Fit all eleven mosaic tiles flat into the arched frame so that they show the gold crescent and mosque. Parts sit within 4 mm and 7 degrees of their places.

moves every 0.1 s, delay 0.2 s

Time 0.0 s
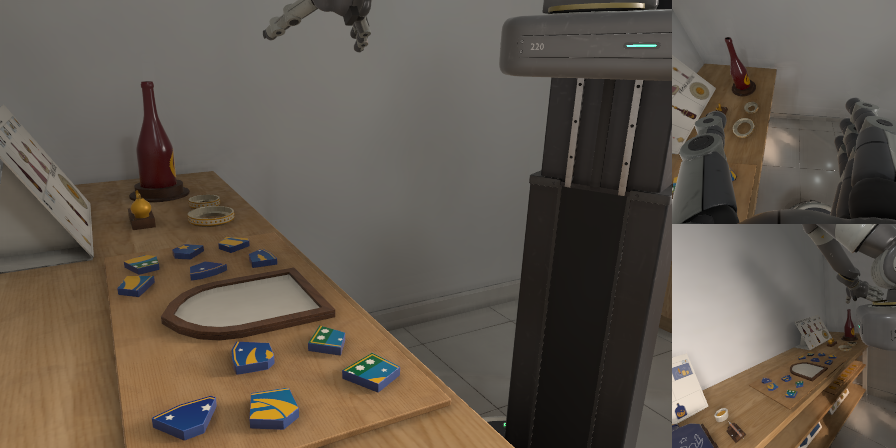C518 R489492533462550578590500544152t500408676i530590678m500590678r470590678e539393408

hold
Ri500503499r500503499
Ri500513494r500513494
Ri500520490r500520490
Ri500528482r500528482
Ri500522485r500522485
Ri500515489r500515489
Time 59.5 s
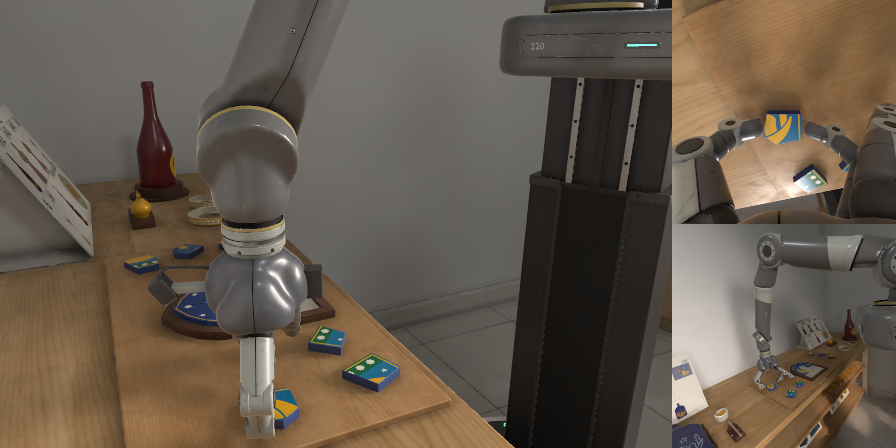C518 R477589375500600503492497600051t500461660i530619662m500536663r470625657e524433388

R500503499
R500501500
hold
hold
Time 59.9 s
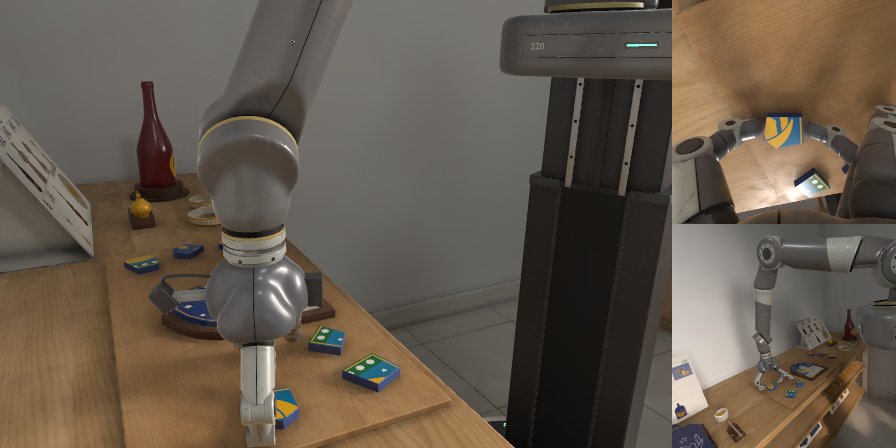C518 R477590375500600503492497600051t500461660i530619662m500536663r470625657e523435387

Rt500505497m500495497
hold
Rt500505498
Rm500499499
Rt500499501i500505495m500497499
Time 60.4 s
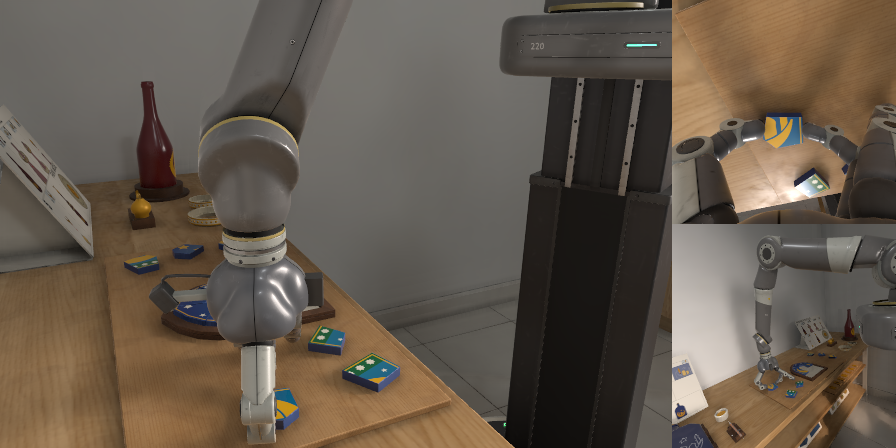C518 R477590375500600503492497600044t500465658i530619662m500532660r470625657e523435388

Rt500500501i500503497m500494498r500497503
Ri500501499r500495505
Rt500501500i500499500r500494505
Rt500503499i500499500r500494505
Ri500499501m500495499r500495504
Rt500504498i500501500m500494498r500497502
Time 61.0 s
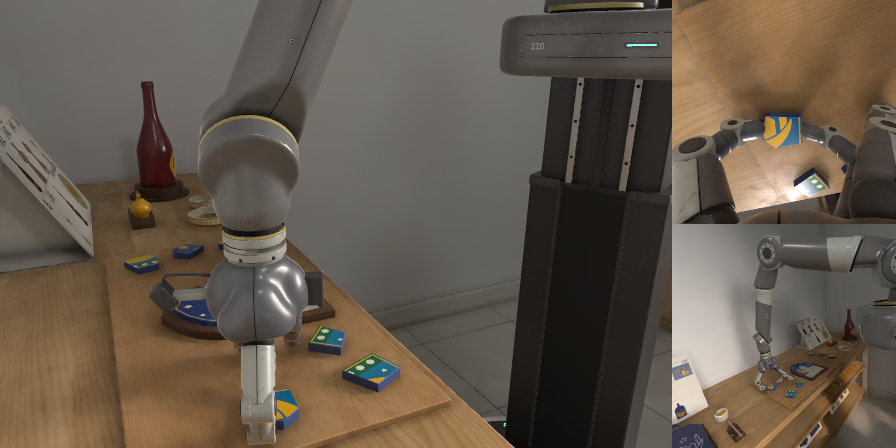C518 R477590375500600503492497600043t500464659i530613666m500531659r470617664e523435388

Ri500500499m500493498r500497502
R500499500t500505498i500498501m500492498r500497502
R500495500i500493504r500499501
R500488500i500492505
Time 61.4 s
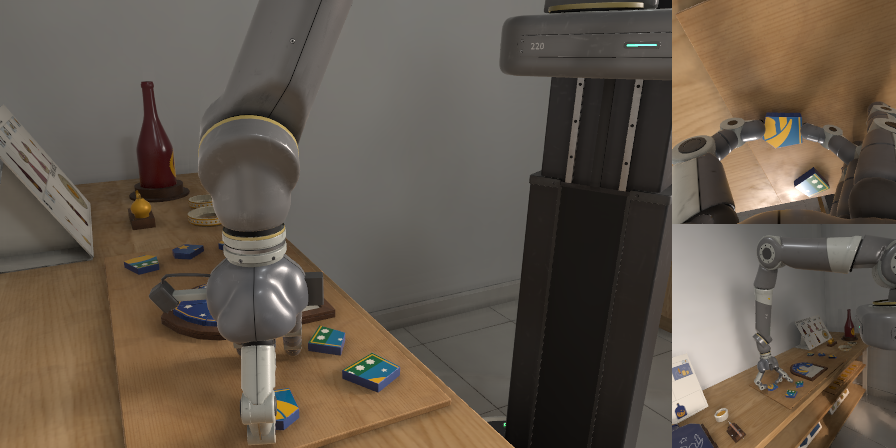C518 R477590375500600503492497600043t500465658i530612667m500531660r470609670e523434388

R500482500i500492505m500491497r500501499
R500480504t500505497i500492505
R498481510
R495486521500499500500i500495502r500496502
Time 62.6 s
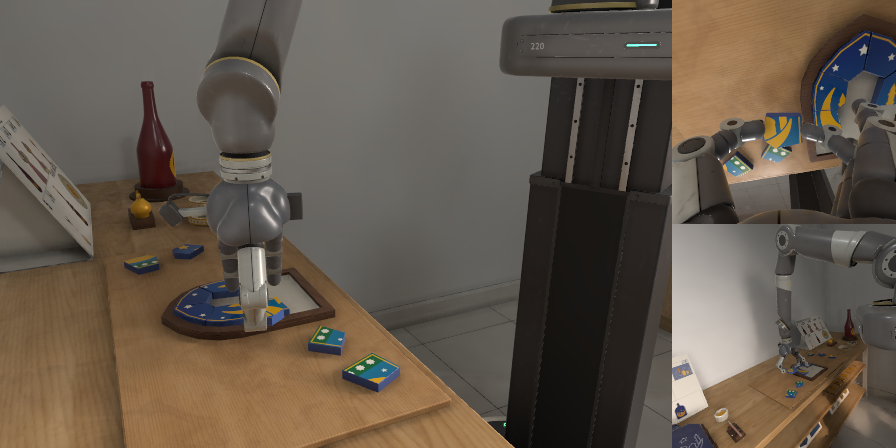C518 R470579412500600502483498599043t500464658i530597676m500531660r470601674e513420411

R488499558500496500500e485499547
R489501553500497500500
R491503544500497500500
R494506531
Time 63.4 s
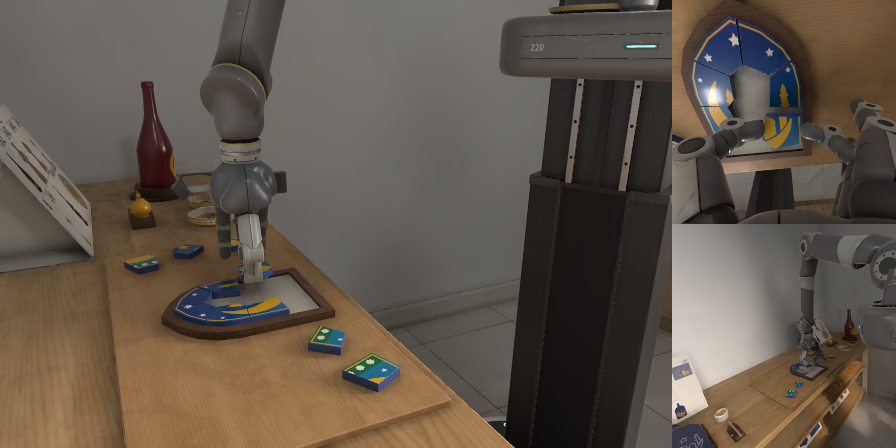C518 R462583451500600503474497596043t500464658i530595677m500531660r470601674e501423442

R500501500
hold
hold
hold
hold
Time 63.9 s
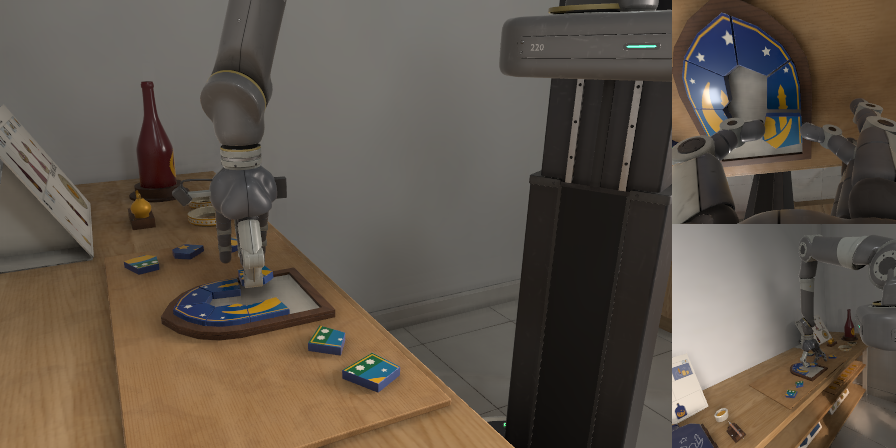C518 R462584451500600503474497597043t500464658i530595677m500531660r470601674e501424442

R501500500499499502500
R501501500499499503500
R500501500
R500502500500500501500
R500504500500500501500
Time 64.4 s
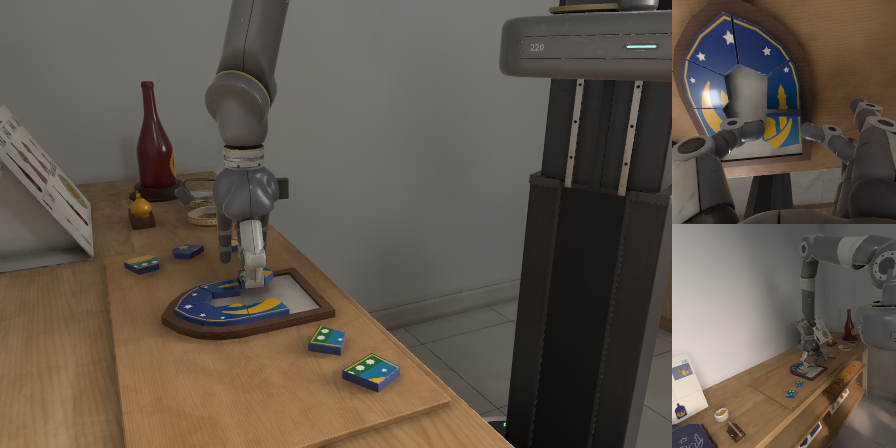C518 R462584451497600502473497596043t500464658i530595677m500531660r470601674e501423444

R501506500
R499506501
R499505501
R499504501
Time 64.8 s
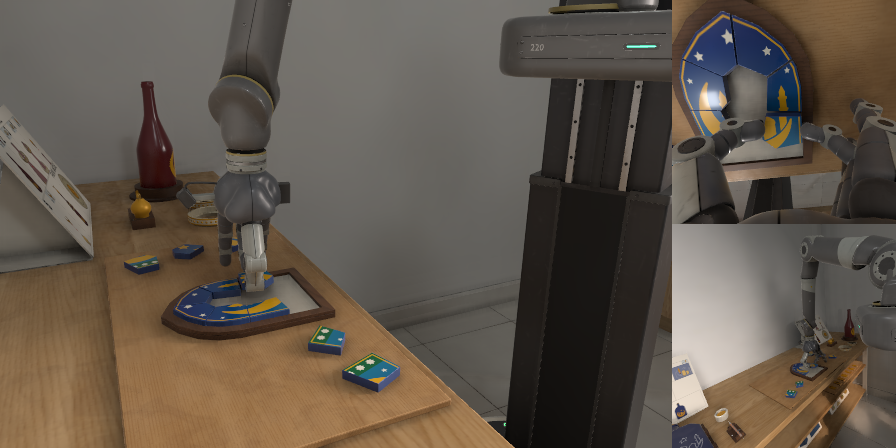C518 R462586451496600502473497596043t500464658i530595677m500531660r470601674e500425444

R498503501
hold
hold
hold
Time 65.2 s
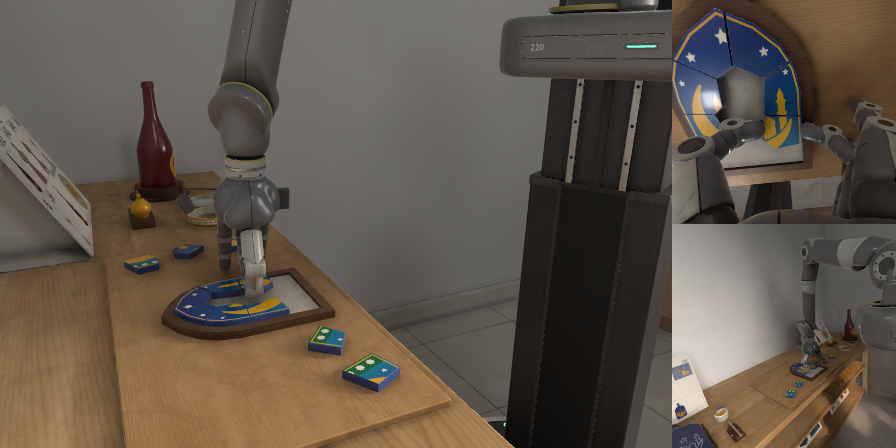C518 R462588451496600502473497596043t500464658i530595677m500530660r470601674e499427444

Rt500503499m500496498
Rt500501500m500499500
Rt500499502m500502500
hold
Rt500499502
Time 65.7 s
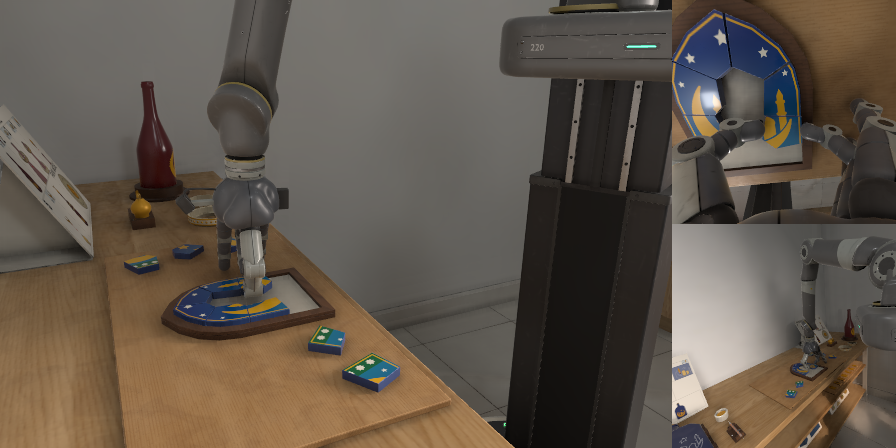C518 R462588451496600502473497596043t500464658i530595677m500531660r470601674e499427444

hold
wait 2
R500496500t500501499i500530480m500499500r500524483
R500492500t500503498i500527483m500496499r500521485
R501487499500499500500t500505497i500516490m500492497r500510493
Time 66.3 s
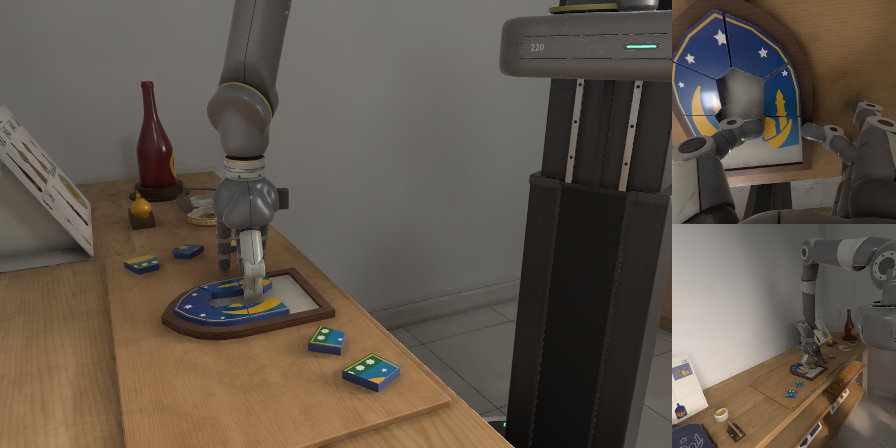C518 R462588451496600502473497596046t500463660i530600674m500532660r470605672e499426444

R502483497500496500500t500505497i500494504m500491497
R506484493500488500500t500500499i500505495m500503501r500509492
R510487488500479500500
R516492482500468499500t500498501
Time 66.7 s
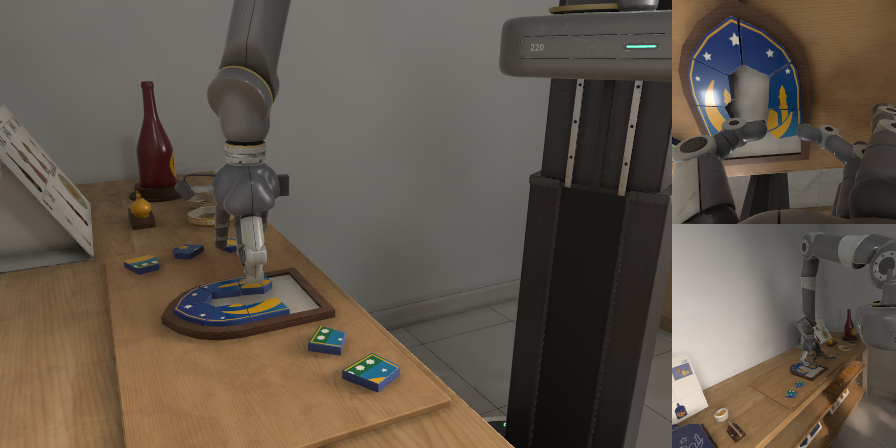C518 R463581450495600502465497593034t500467657i530614665m500525658r470613667e502420444

R520497477500459499500i500505496r500505496
R522500474500455499500r500503497
R522500473501454499500r500501499
R522500473501454499500
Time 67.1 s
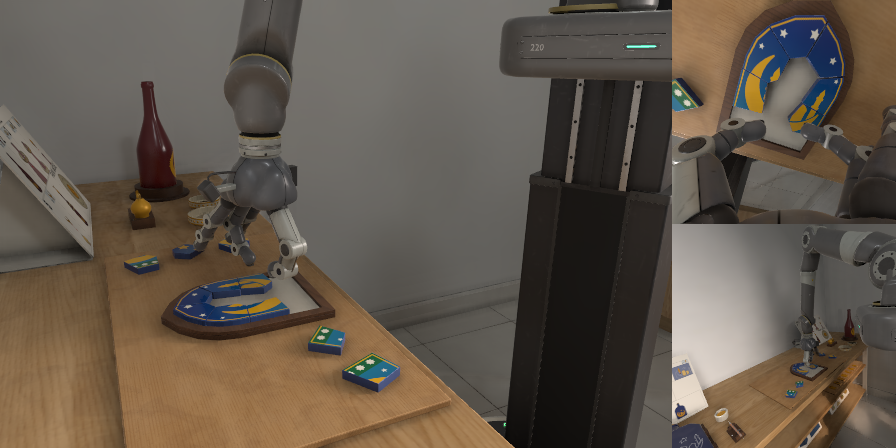C518 R470579441496600500424497565042t500466658i530625657m500532660r470624658e504416444

R523500472500454499500
R523500473500454500500
R522500474501454500500
R523500473501454500500
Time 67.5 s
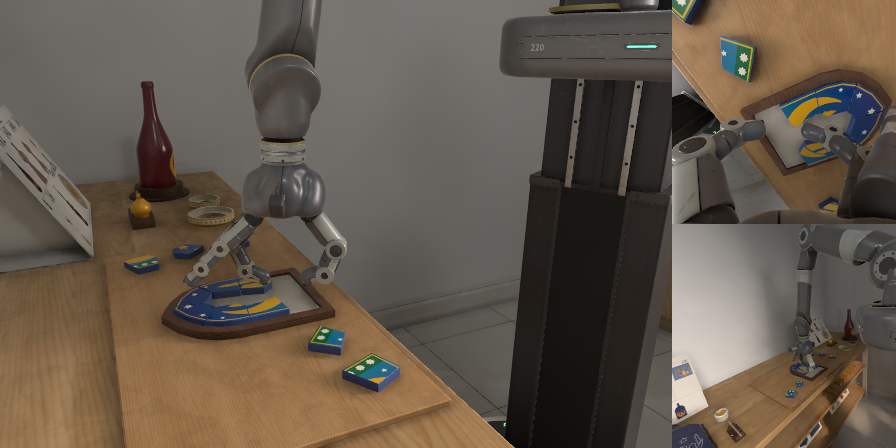C518 R480579429497600498400497497043t500465658i530625656m500532660r470625657e506415440

R522500472500455500500
R521503475501457500500
R519507478501461500500
R516511482500470500500
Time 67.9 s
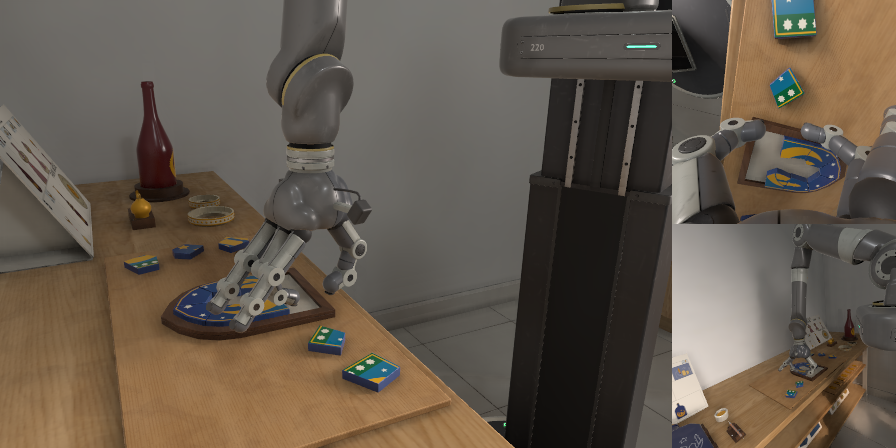C518 R490579415498600498433497425043t500465658i530625657m500532660r470625657e509414429

R510513488500481500500
R505511495500491500500
R501507498500497500500
hold
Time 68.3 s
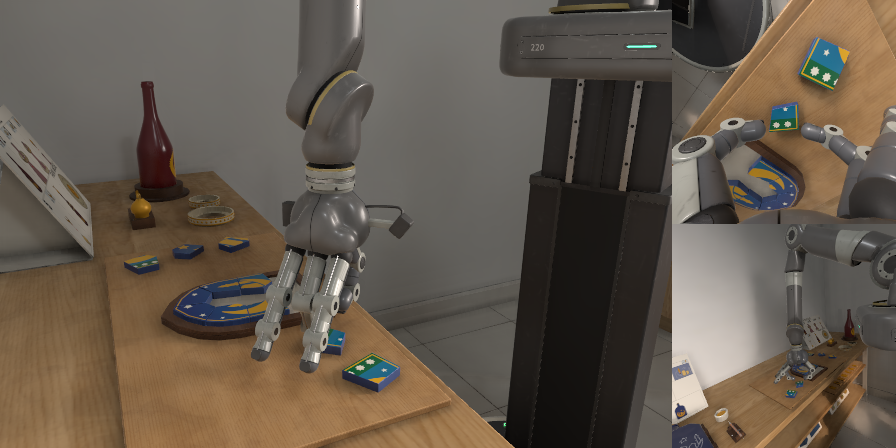C518 R495584410499600498461498408043t500465658i530625657m500532660r470625657e509417423

R500501501
hold
hold
hold
R500502500
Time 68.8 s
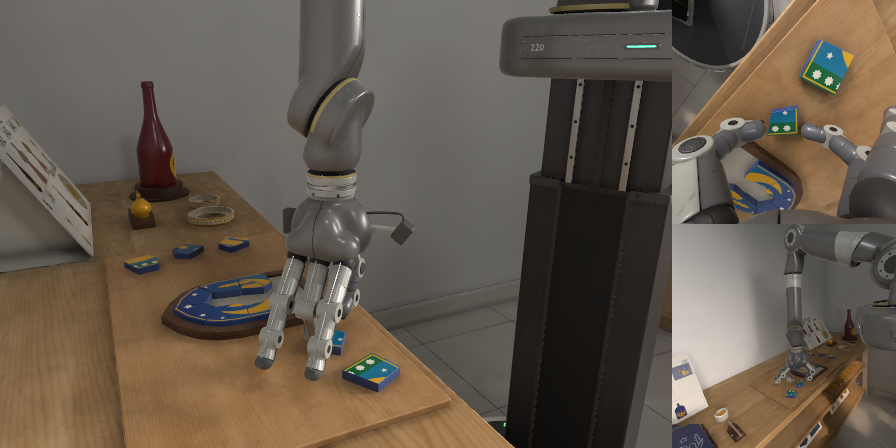C518 R495585410499600498462498408043t500465658i530625657m500532660r470625657e508419422

R501504500
R501507500
R500508499
R500507499
R501506500
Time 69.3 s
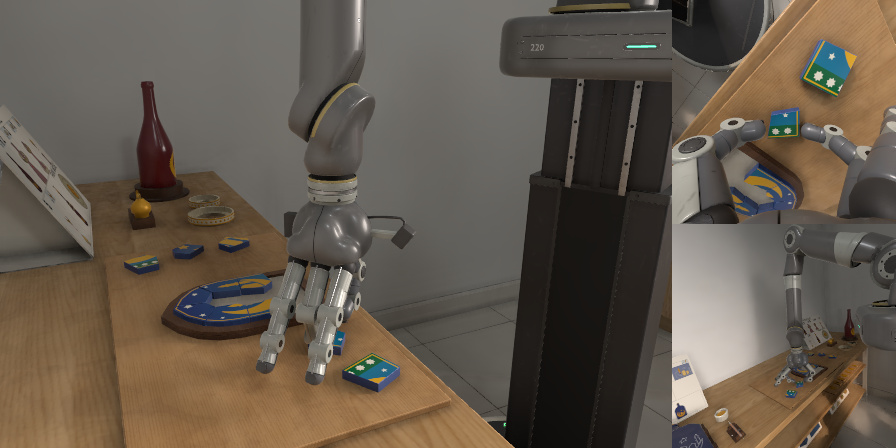C518 R496588410499600498462498408043t500465658i530625657m500532660r470625657e508421420

R501504500
R500502500
hold
hold
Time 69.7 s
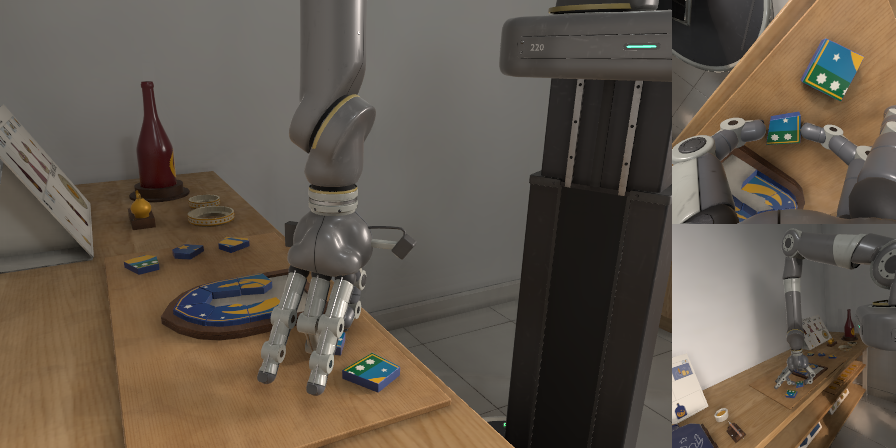C518 R496590409499600498462498408043t500465658i530625657m500532660r470625657e507423419

hold
R500500500t500507500m500495500
hold
Rm500495500
Rt500504500m500495500
Rt500500499i500499501m500497499r500499501
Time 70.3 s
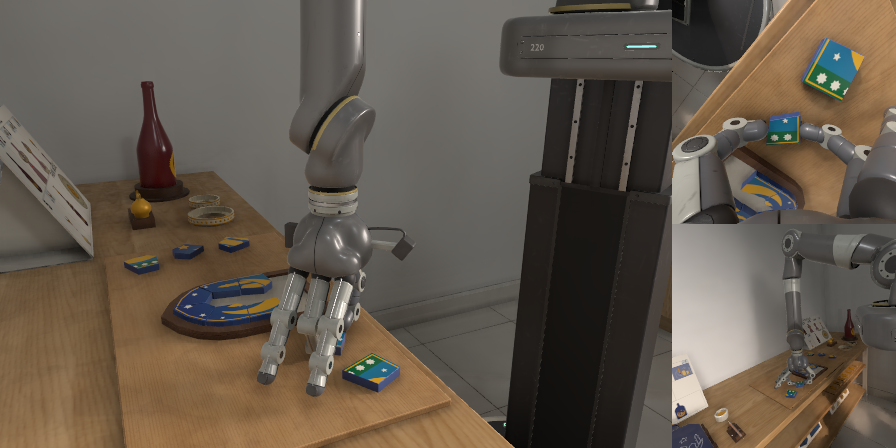C518 R496590409499600498462498408036t500469658i530625657m500529660r470625657e507423419

Rt500502498i500493506m500493497r500495504
Rt500504497m500491496r500493506
Rt500504498i500493506m500494497r500493506
Rt500505498i500492506m500492497r500492506
Rt500506498i500492506m500491497r500492506
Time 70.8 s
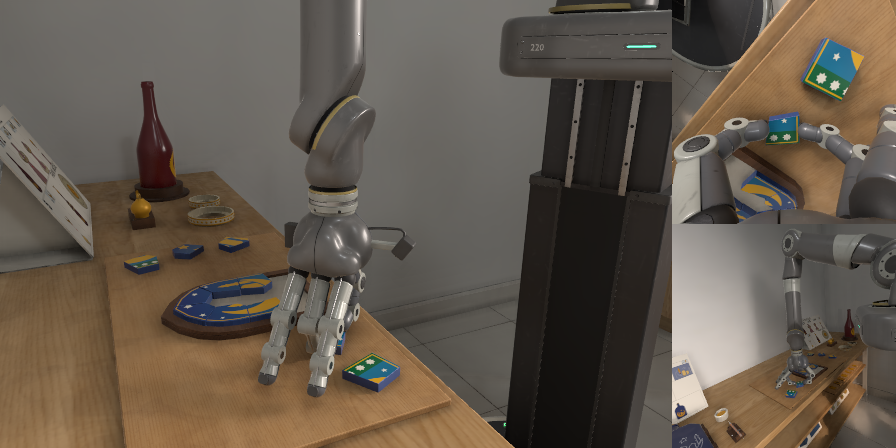C518 R496590409499600498462498408035t500469658i530619661m500527660r470620661e507423419

Ri500492506r500492506
Ri500492505r500492505
Ri500492505r500492505
Ri500493504
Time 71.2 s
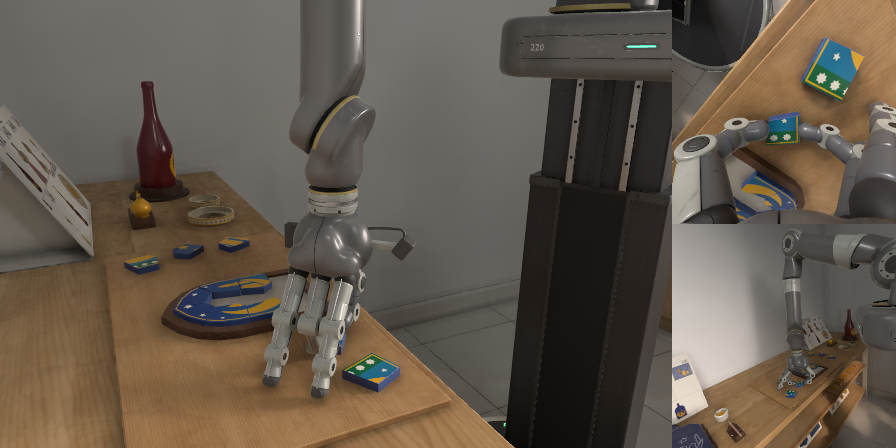C518 R496590409499600498462498408034t500470658i530612667m500527660r470612667e507423419

Ri500492504r500494503
hold
R500499500i500494503r500494503
R500495501i500493503r500494503
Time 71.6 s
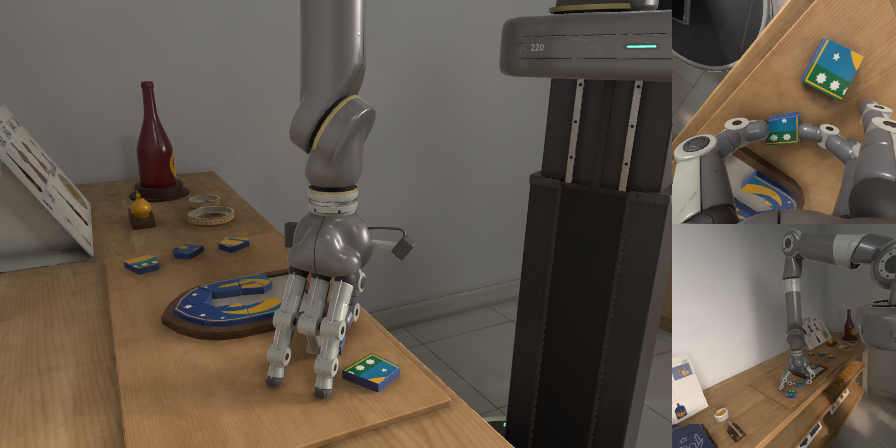C518 R496590409499600497462497408034t500470658i530602673m500527660r470603672e507423419

R500489501
R500483500i500495502r500495502
R500480501500503500500
R498481504500507500500
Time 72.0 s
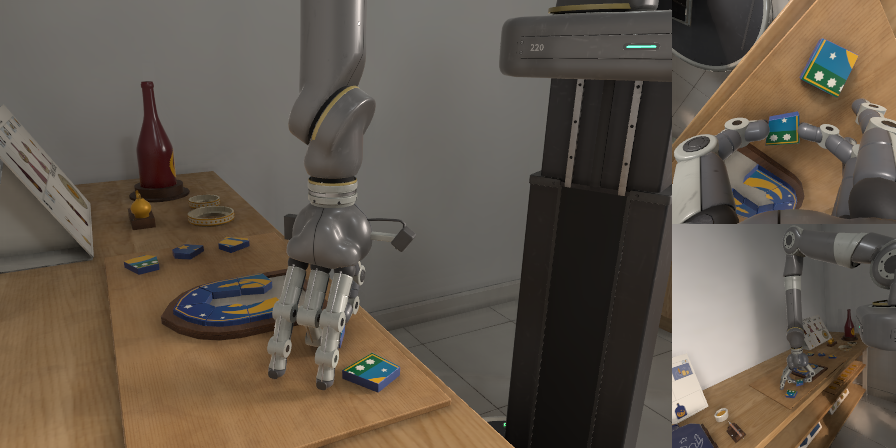C518 R496587410499600498462497408034t500470658i530596675m500527660r470598675e508421420

R494486511500516499500
R490493518500527499500
R488497524500535500500
R486499528500541500500
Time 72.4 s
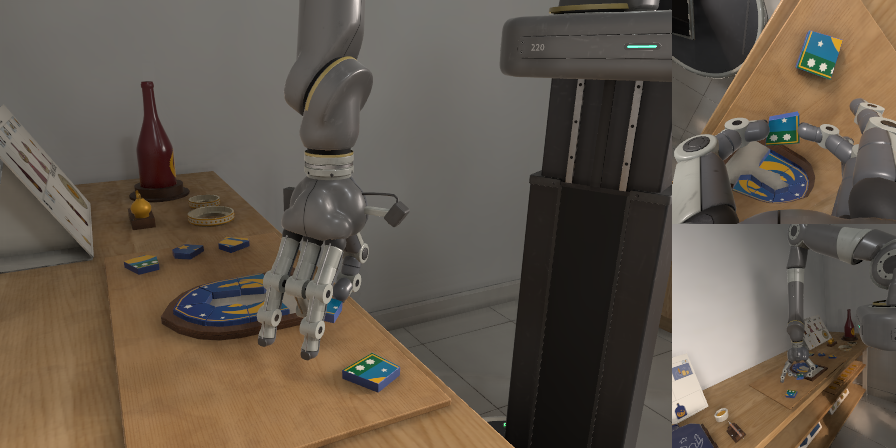C518 R494579413499600498445497417034t500470658i530594676m500527660r470595676e510414426

R485500530500545500500
R484500531500546500500
R484500530500545500500
R485500530500545500500
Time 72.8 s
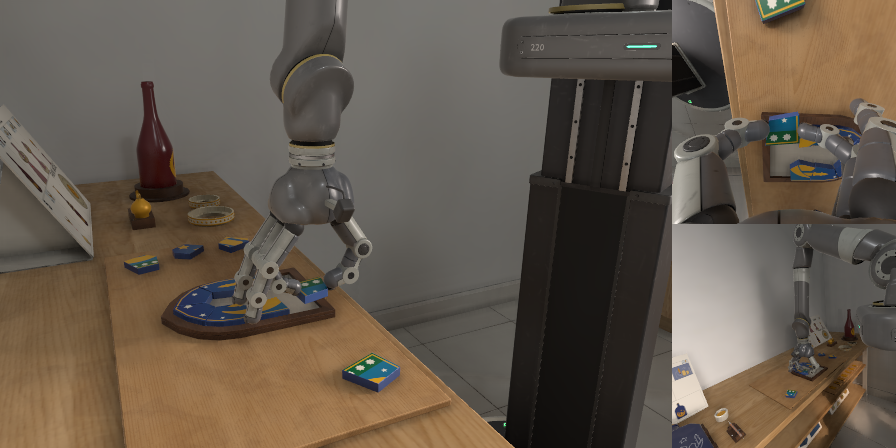C518 R488579426498600499405498468034t500470658i530594676m500527660r470595676e508413433

R485500531500545500500
R484500531500545500500e495502517
R485500530500545501500e496503516
R484500530500545501500
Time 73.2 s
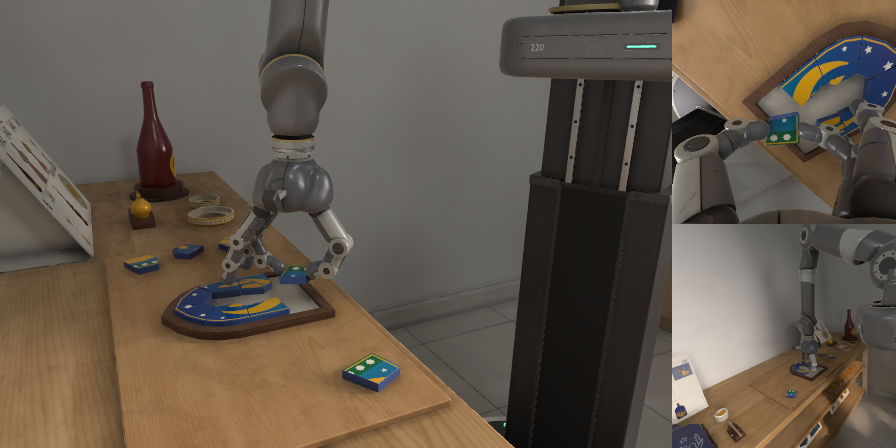C518 R481579440498600501408498538034t500470658i530594676m500527660r470595676e506414441

R486500527500541500500
R488502523500534500500
R492506517501524500500
R496510509501513500500
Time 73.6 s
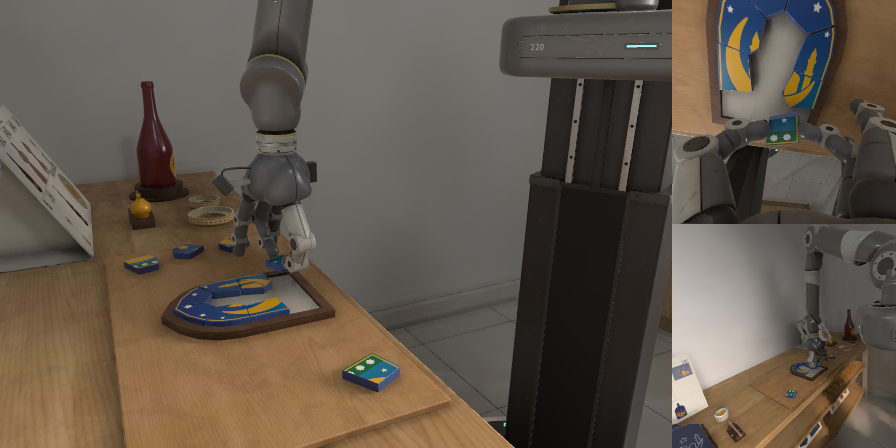C518 R474580454499600502456498590034t500470658i530594676m500527660r470595676e504416448

R498510503500505501500
R499507501500502501500
R500504500
hold
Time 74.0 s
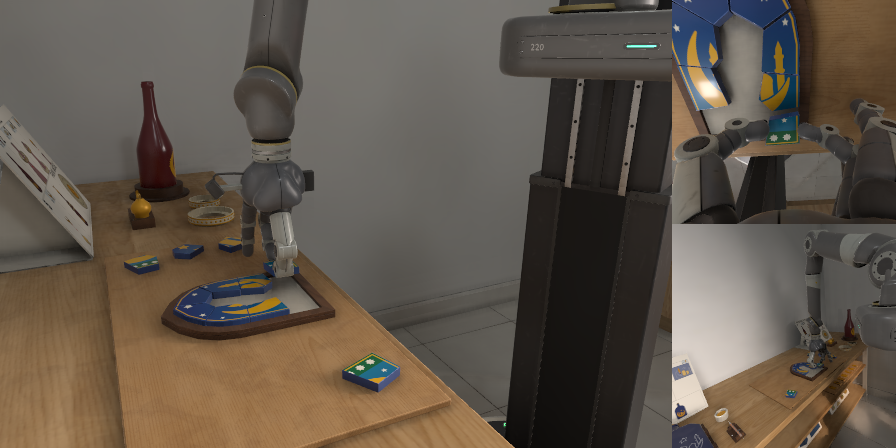C518 R472584456499600502469498595034t500470658i530594676m500527660r470595676e502420449

hold
hold
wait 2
R500500500500501501500
R500501500499502502500
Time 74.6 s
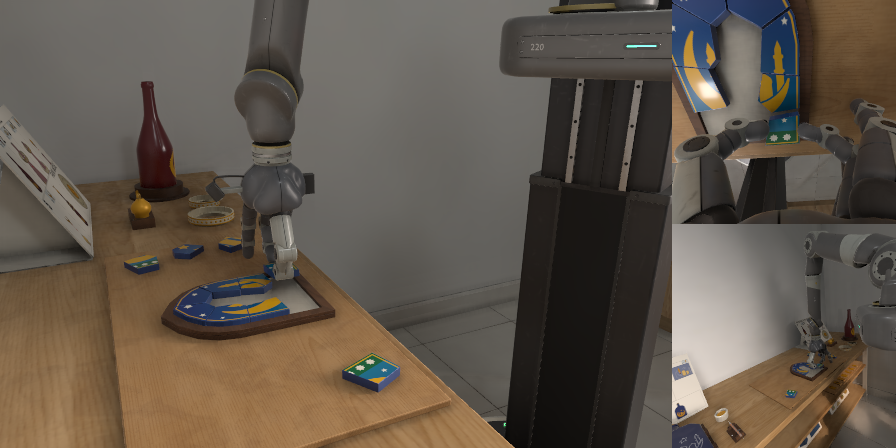C518 R472584456499600502469497595034t500470658i530594676m500527660r470595676e502420449

R500502500499501502500
R500502501
R500503501
R500505500
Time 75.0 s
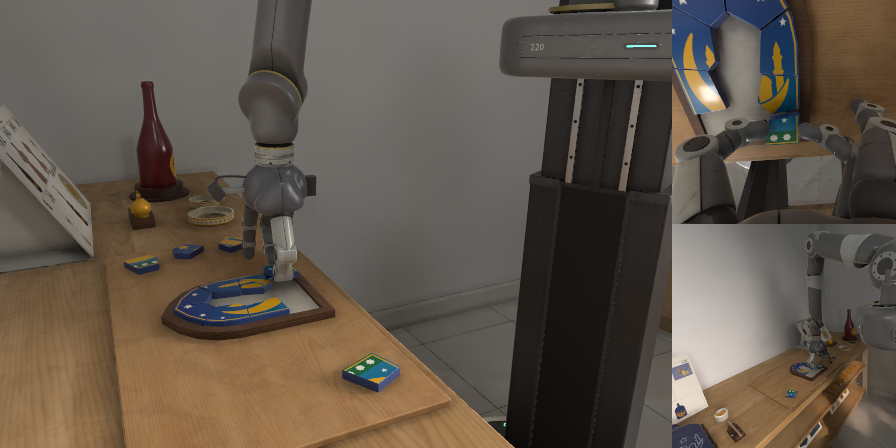C518 R472585456496600502470497595034t500470658i530594676m500527660r470595676e501421450

R500506500
R500506500
R500504501
R500502501
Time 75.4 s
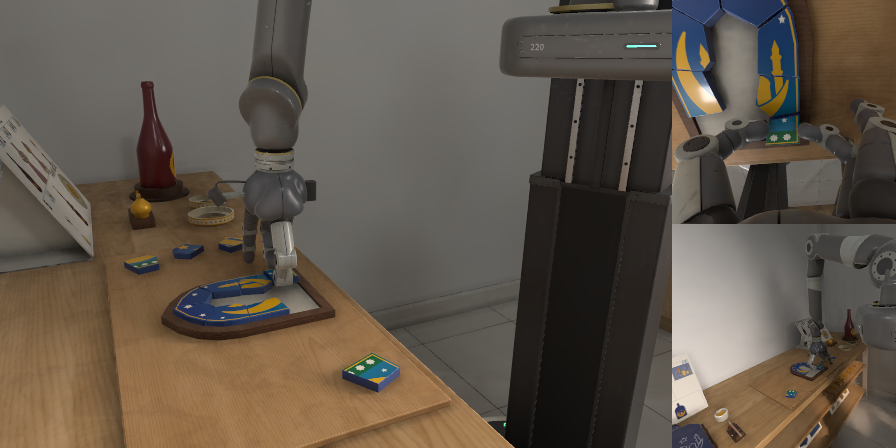C518 R472587456496600502470497595034t500470658i530594676m500527660r470595676e500423451

R500501500
hold
R500500500
hold
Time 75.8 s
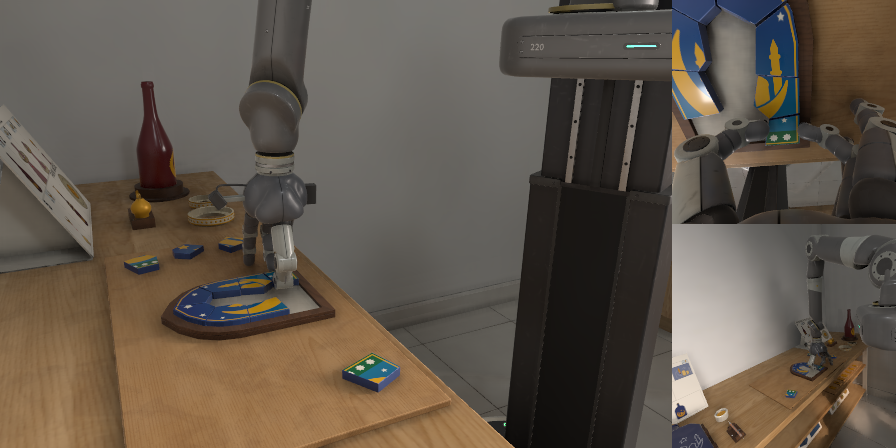C518 R472588457496600502470497595034t500470658i530594676m500527660r470595676e500423451

hold
Rt500503499m500495499
Rt500501500m500499500
Rt500498500m500502500
Rt500497500m500503500
hold
Ri500510495r500510495
Rt500500499i500517491r500517491
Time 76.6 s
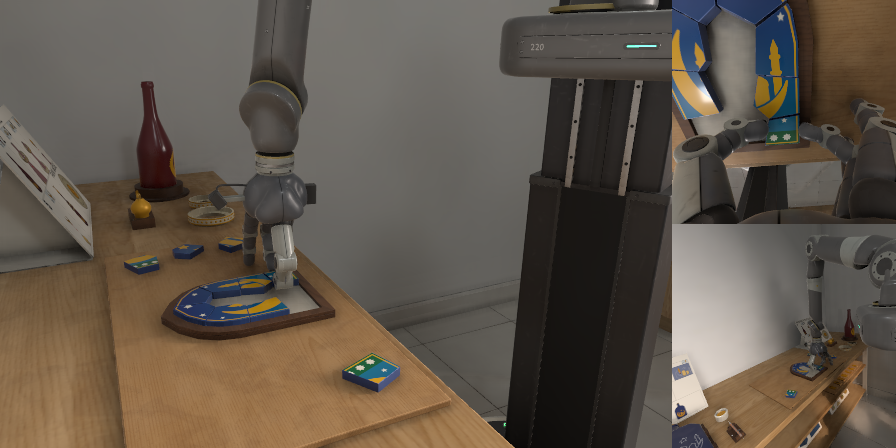C518 R472588457496600502470497595039t500468658i530594676m500530660r470595676e500423451

Ri500517491r500517490
Ri500516490r500516489
Ri500514490r500514489
Ri500512491r500511492
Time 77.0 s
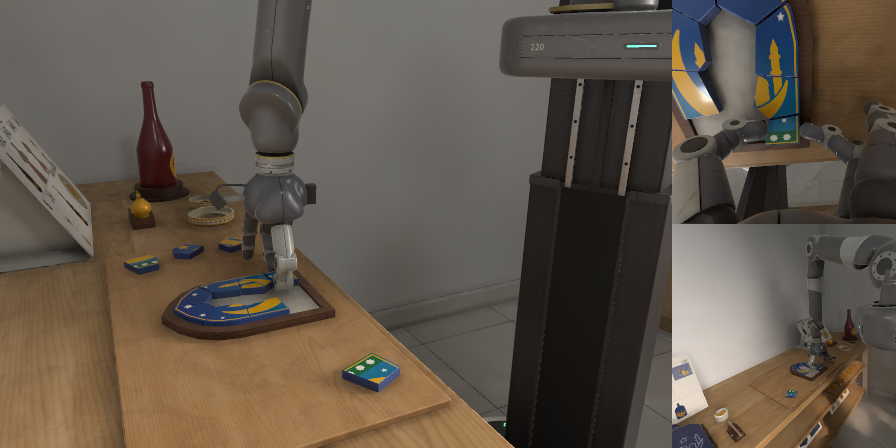C518 R472588457496600502470497595039t500467658i530610668m500530660r470611668e500423451

R500498500t500496501m500505500r500507495
R500495500r500503497
R500490500t500496501i500501498
R499485501500499500500i500502498r500501499
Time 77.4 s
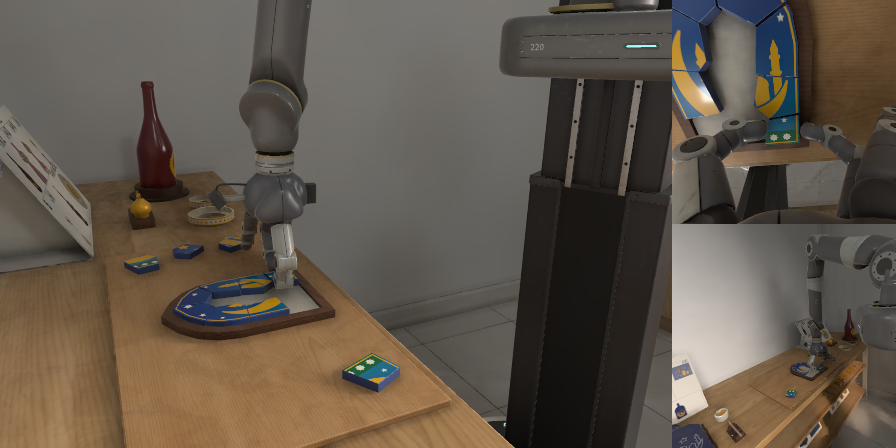C518 R472587457496600502470497595045t500465658i530623659m500533660r470624657e500423451

R493483503500494500500i500503497r500505496
R483485506500486500500r500505496
R472490509500476499500
R462495512500467499500
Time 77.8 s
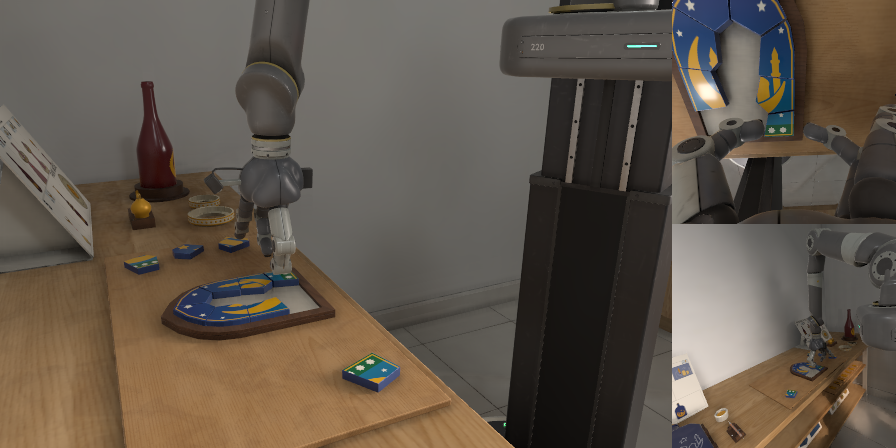C518 R470581458496600501463497593048t500463658i530622660m500535660r470624658e502418451

R456498515500462499500
R454500517500460500500
R452500516500459500500
R452500516501459500500
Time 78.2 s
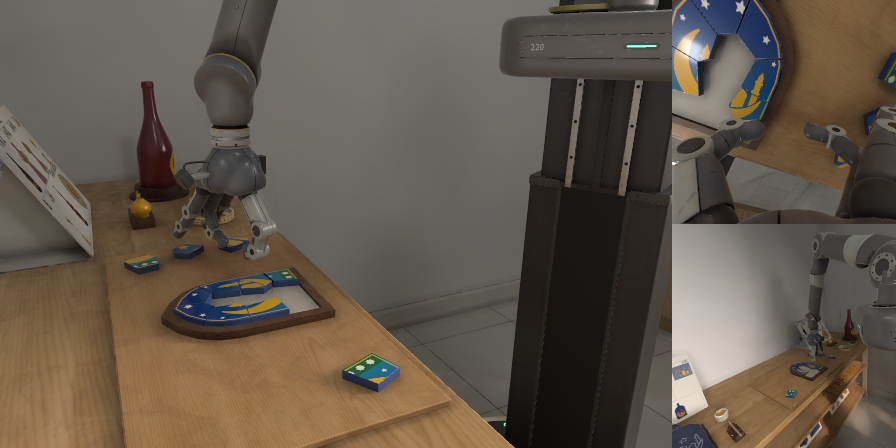C518 R450579464497600499417498555048t500463658i530622659m500535660r470624658e500424463

R453500516501459501500
R454500515500460501500
R455501515500462501500
R457504514501463501500
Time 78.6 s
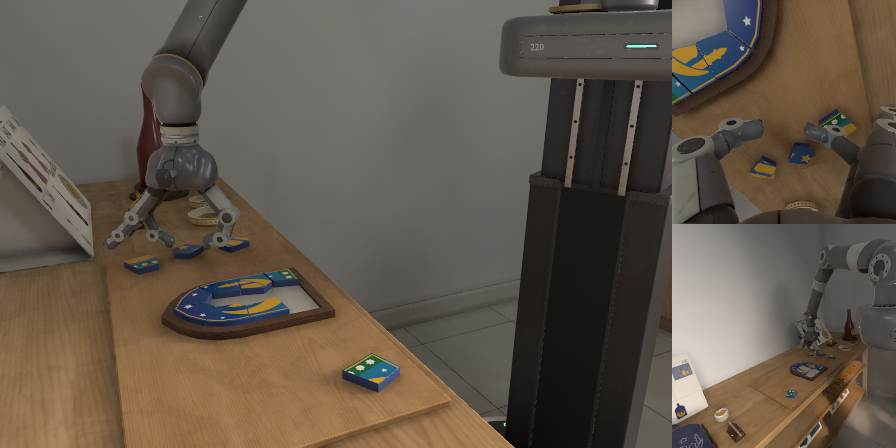C518 R431579471498600499400498502048t500463658i530622659m500535660r470624658e498433471

R463508512501468501500
R473512509500477501500
R483513506500486502500
R492510502501494502500
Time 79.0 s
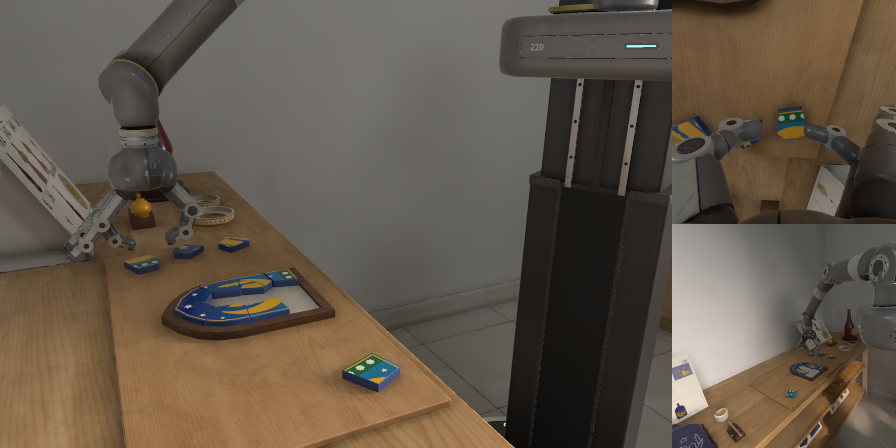C518 R413582477499600498414498448048t500463658i530622659m500535660r470624658e494456477

R498505500
R500501500500500501500
hold
hold
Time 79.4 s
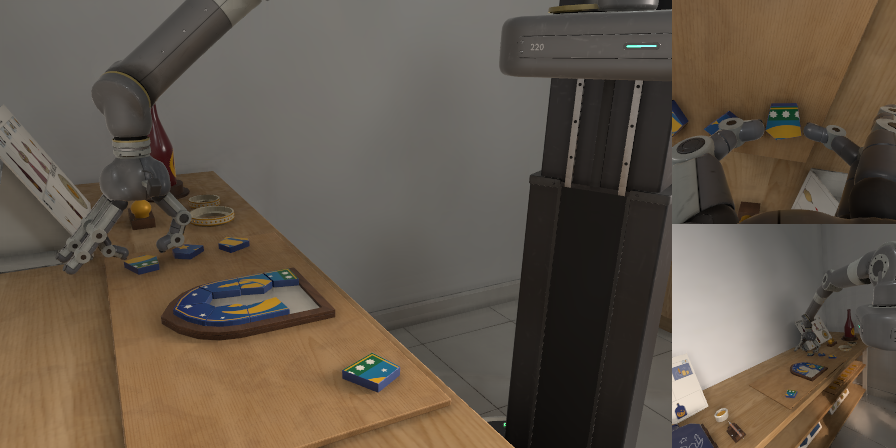C518 R411585478498600498417498444048t500463658i530622659m500535660r470624658e494461476

hold
hold
R500500500
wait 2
R500502499
R500505499
R501507500
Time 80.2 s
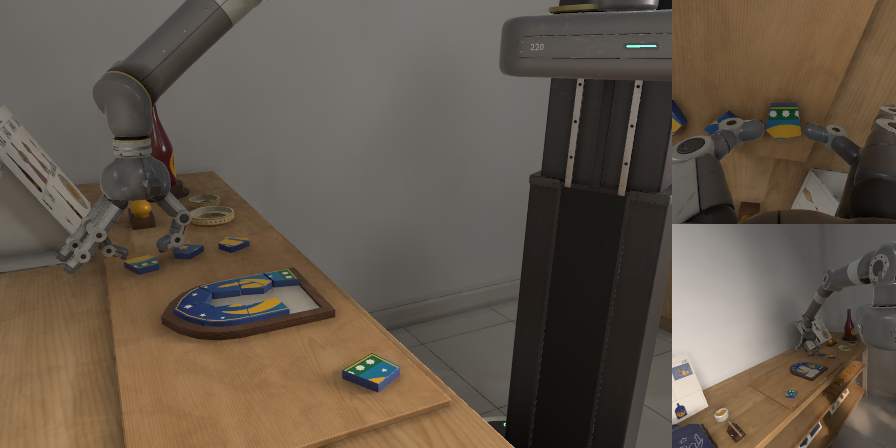C518 R411585478498600498417497444048t500463658i530622659m500535660r470624658e494460477

R501508500
R500508500
R500506500
R500504500
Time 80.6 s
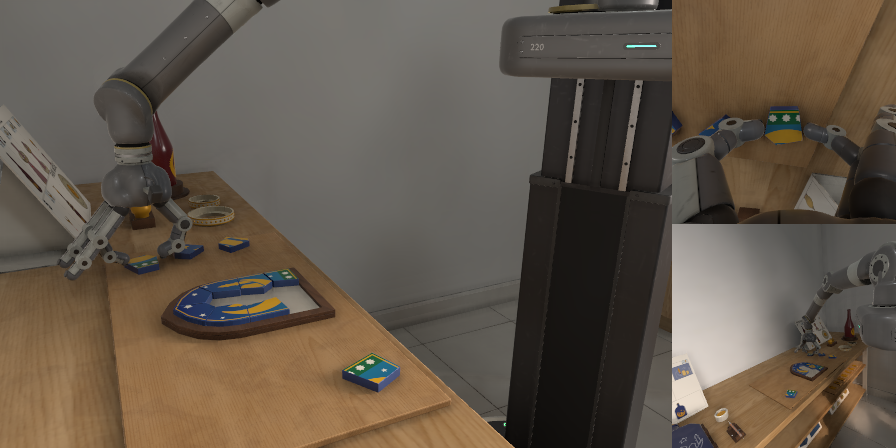C518 R411589478498600498417497444048t500463658i530622659m500535660r470624658e494464476

hold
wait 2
Rt500504500i500503498m500495500r500501499
R500500500
hold
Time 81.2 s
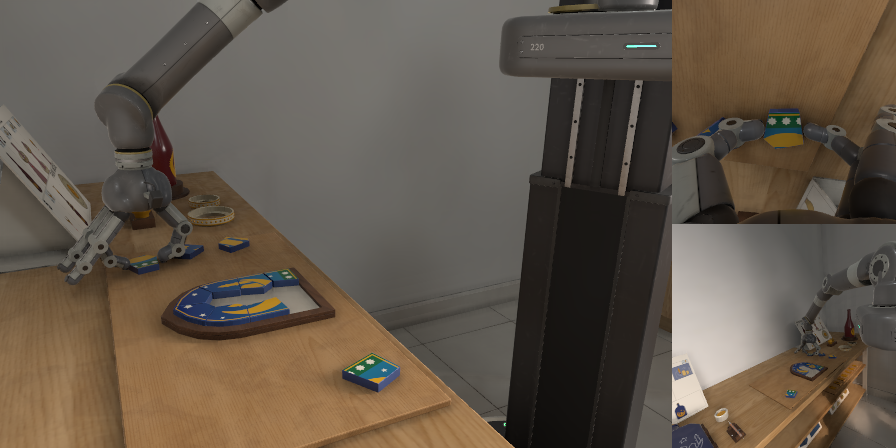C518 R411590478498600498417497444048t500463658i530622659m500535660r470624658e494465476

Rt500503499m500495499
Rm500498499
Rt500504498i500497503m500496498r500500499
Rt500505498i500493506m500495498r500496503
Rm500494498r500494505
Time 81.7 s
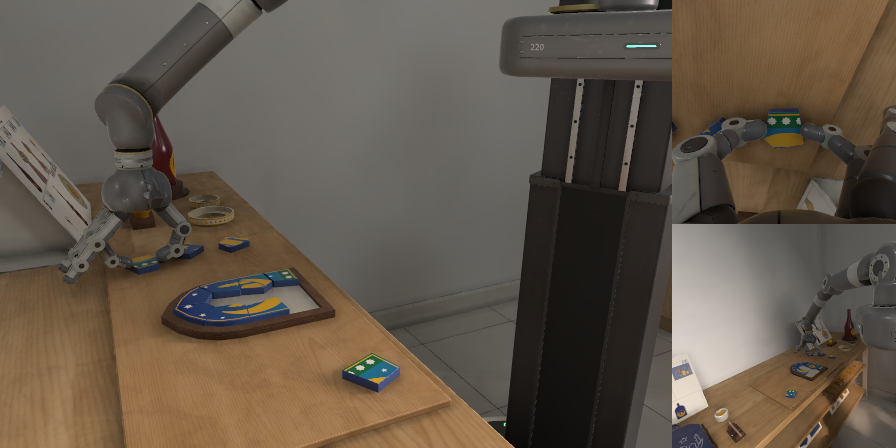C518 R411590478498600498417497444041t500466658i530624657m500531660r470623659e494465476

Rt500506498i500492506m500493497r500494505
Ri500492506r500495504
Ri500492506m500492497r500495503
Ri500492505r500496503
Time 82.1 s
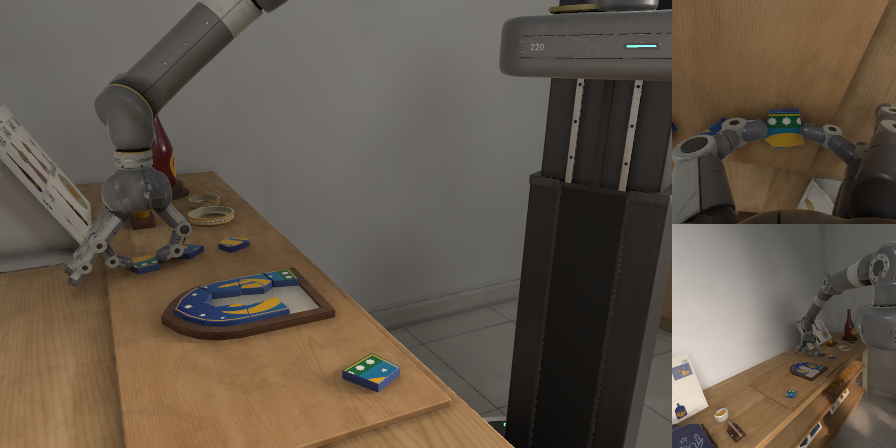C518 R411590478498600498417497444041t500467658i530618663m500531660r470614666e494465476

Ri500492505r500497502
Ri500506496r500504497
Ri500506496r500502498
Rr500503498
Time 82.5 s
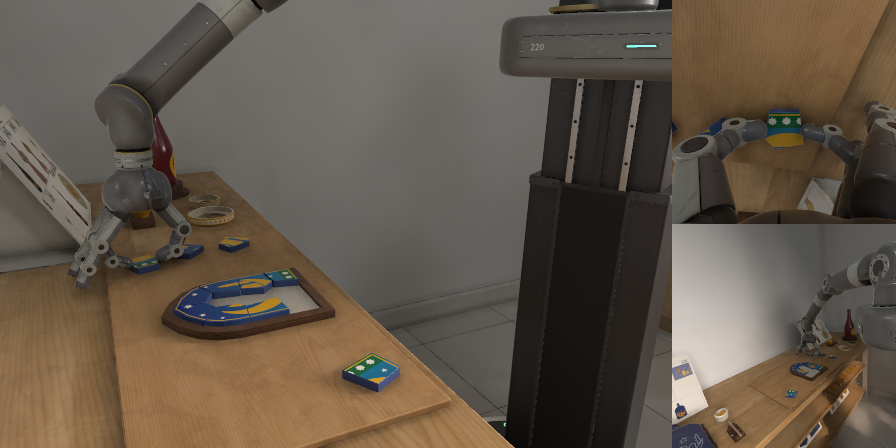C518 R411590478498600498417497444041t500467658i530608670m500531660r470610669e494465476

Ri500506496r500505496
Rr500506496
Ri500506496r500502498
Rr500502498
